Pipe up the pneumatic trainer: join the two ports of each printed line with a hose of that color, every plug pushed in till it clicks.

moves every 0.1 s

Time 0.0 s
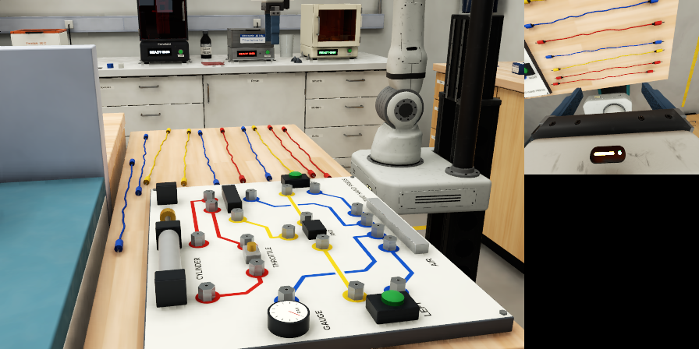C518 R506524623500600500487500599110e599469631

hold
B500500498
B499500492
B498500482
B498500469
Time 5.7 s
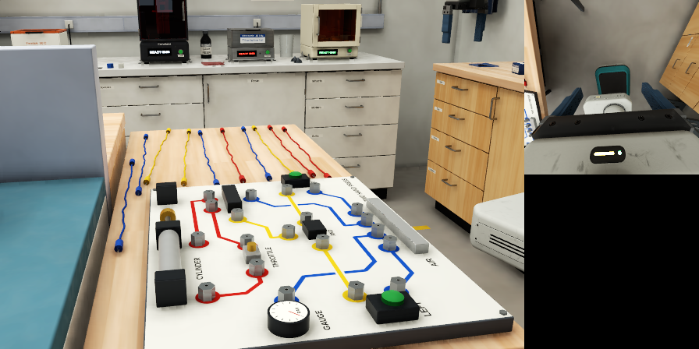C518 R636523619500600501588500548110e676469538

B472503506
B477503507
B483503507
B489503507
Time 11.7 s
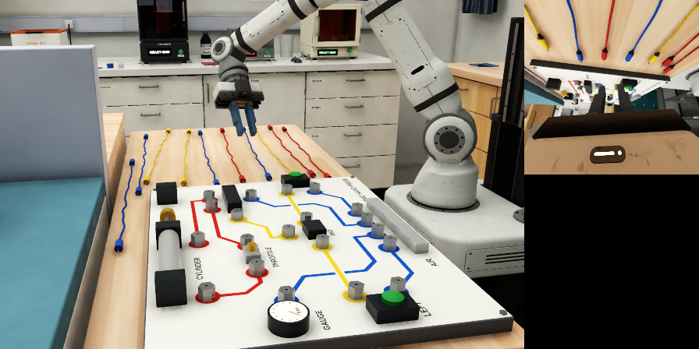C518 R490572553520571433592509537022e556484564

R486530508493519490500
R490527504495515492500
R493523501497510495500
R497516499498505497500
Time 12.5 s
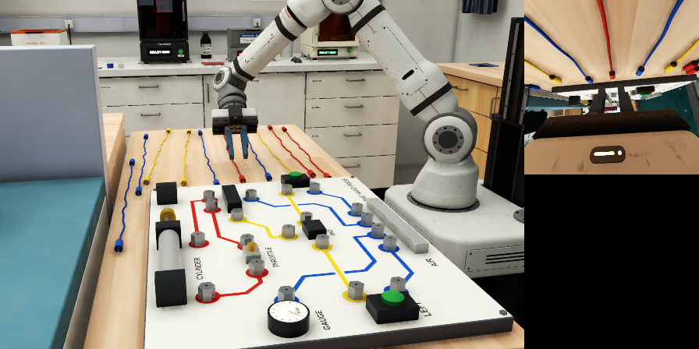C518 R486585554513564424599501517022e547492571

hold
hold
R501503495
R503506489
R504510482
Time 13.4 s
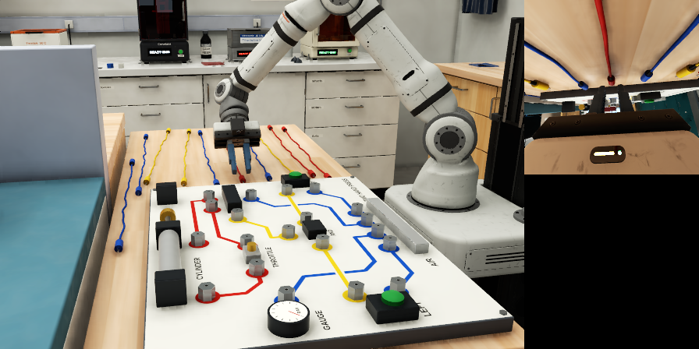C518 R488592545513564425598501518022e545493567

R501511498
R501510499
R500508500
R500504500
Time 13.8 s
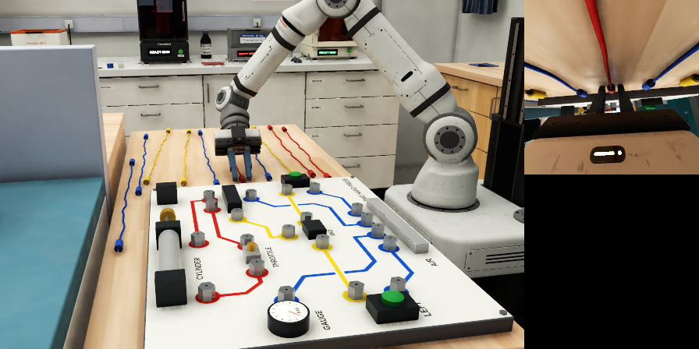C518 R488595544513564424598501518022e544494568

R500505500501500500478
hold
hold
hold
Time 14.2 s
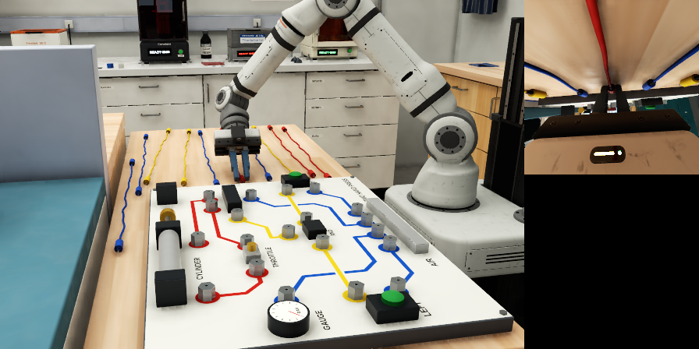C518 R488595544513564424598501518013e544494568

hold
hold
hold
hold
R501501499
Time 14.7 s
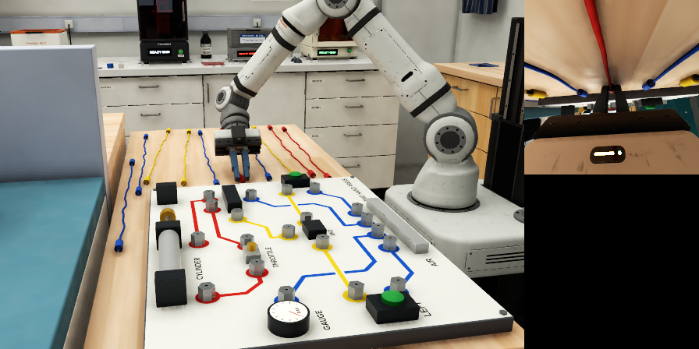C518 R488595544513564424598501518012e544494568

R501495497502500500500
R502483492504499501500
R502472487507498503500
R503468480510497505500
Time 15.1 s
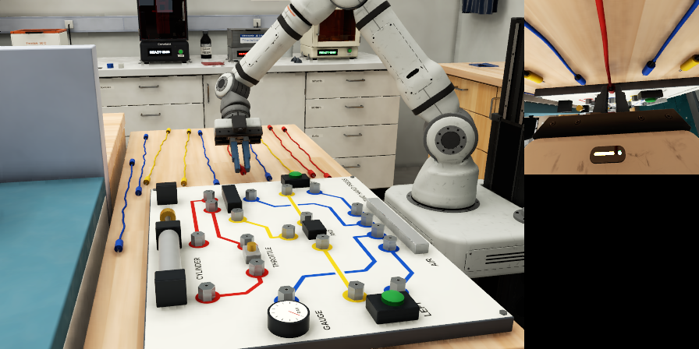C518 R488587540512570430598502520012e549489564

R504468472513496506500
R505472464515495507500
R505477458516495508500
R505483454516495508500
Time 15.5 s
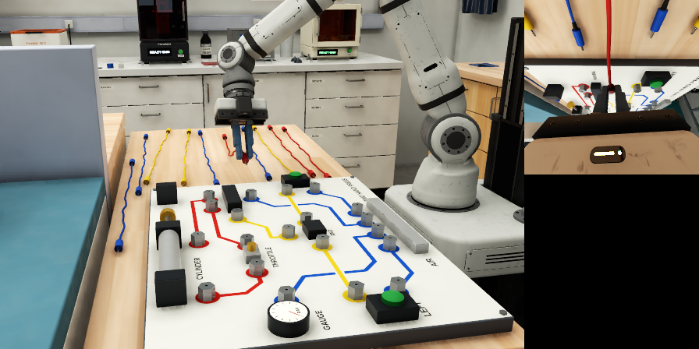C518 R490576524508585448596507528012e563479551

R505488452516495508500
R505493451516495508500
R505495451516495508500
R506495450516495508500
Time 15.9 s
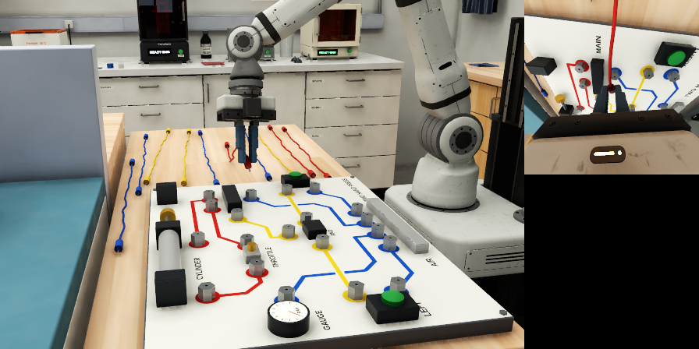C518 R493573503501596471592511537012e572476540

R505496450516495508500
R505497450516495508500
R505497450516495508500
R505497450515496508500
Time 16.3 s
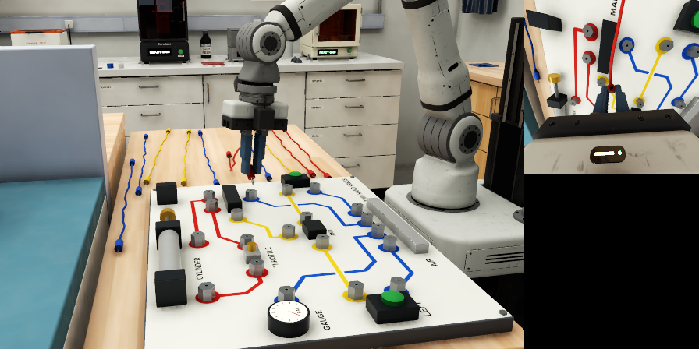C518 R495572481490599495588511547012e574476529

R505498450515496508500
R505499450516495508500
R505499449516495508500
R505499449516495508500
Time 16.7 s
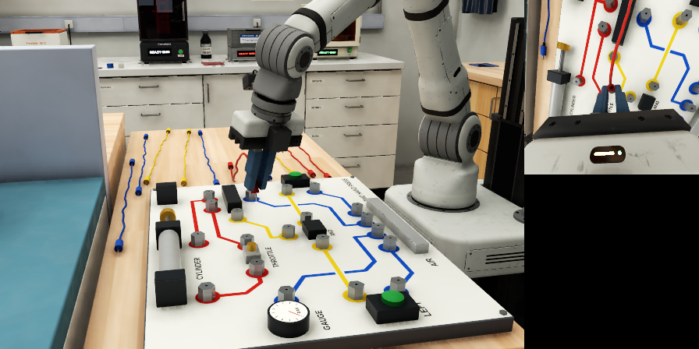C518 R497571459478596517583509555012e571482513

R504500450516495507500
R504501450516495507500
R504503451515495508500
R504506455514496508500
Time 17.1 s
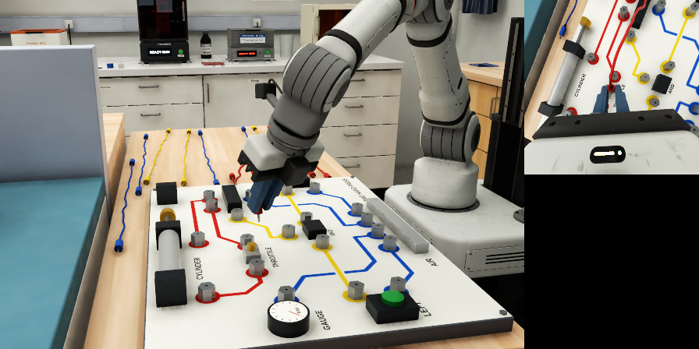C518 R499572438466587537578504562012e569494493

R503509461513496507500
R501512471511497505500
R500512481508497504500
R500510490504498502500
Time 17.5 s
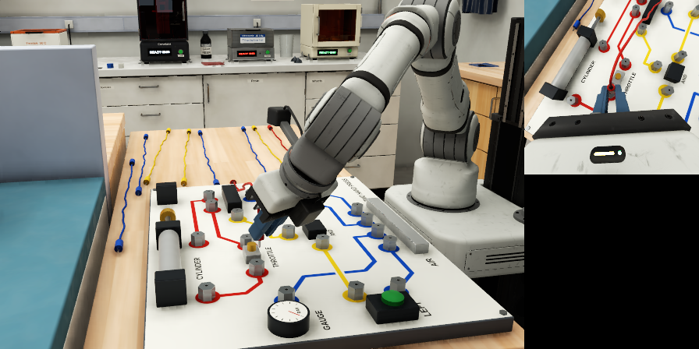C518 R499577426458578547575501566012e568508478

R500507496
R500503499500500500500
hold
R500500500
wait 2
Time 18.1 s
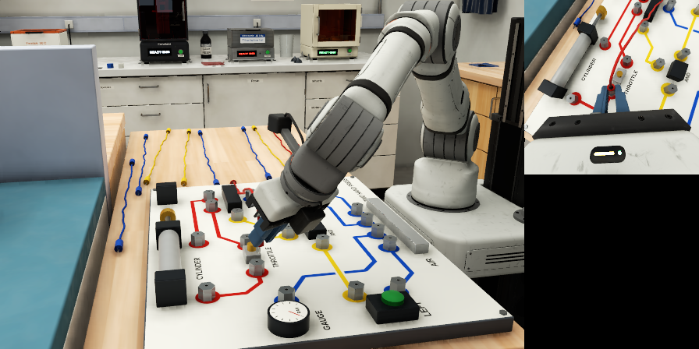C518 R499578426458578547575500566012e567509477

R498503500501500500500
R497506500
R497507500
R499505500
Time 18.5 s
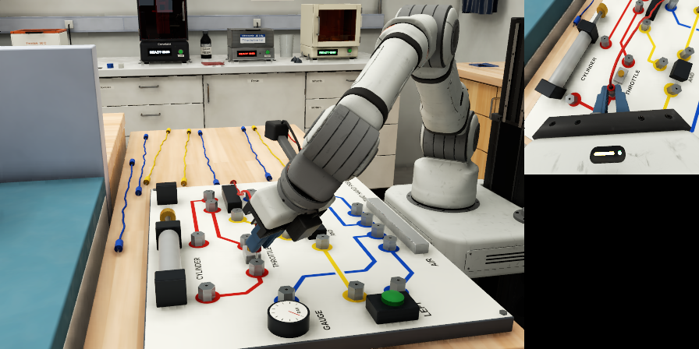C518 R498580426458577548575500566012e567511476

R500505500
R500506500
R500505500
R500504500
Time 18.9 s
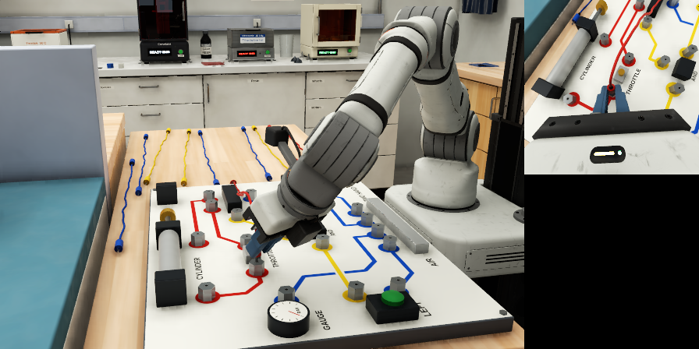C518 R498582426458577548575500566012e566512475

hold
hold
hold
R500506500
R500510500
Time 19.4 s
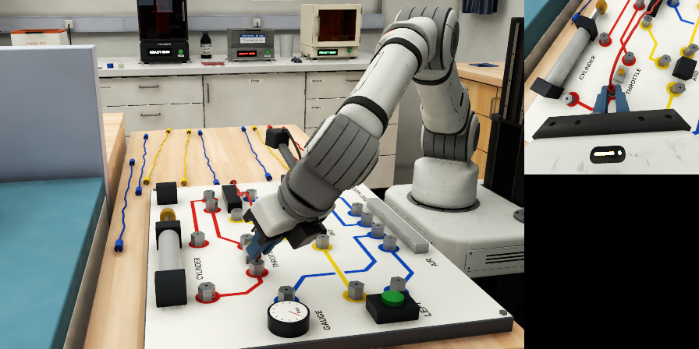C518 R498583426458577548575500566012e566512475

R500514500
R500517500
R500518500
R500515500
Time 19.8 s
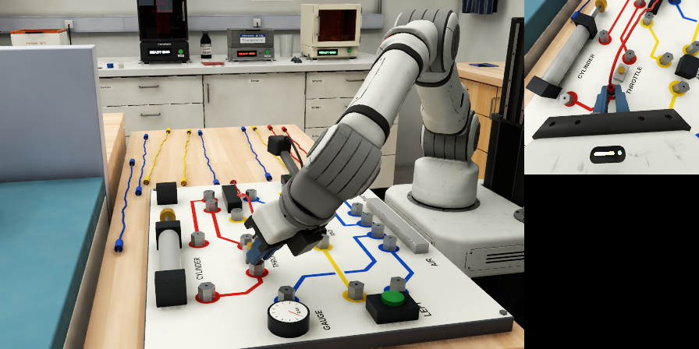C518 R498585426457576549575501566012e566513474

R500515500
hold
R499509500
R499504500
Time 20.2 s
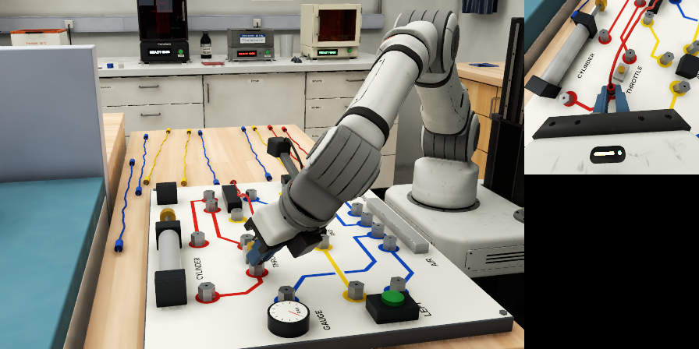C518 R498585426457576549575500566012e566513474

R500499500
R500496500
R500495500
hold
